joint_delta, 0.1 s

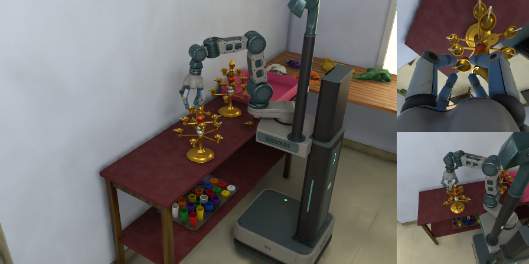R joints -32 -18 3 99 -7 70 -123, 419 389 324, 5 14 -99, -100 0 -6, 46, tips 0 -33 157, 33 0 157, 0 33 157, -32 0 157. Torso joints 594. Base. Camera -702 1896 1273, 50 -70 -51, -81 -58 0

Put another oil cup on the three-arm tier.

R518521523385408588562501t500500500i500500500m500500500r501500500
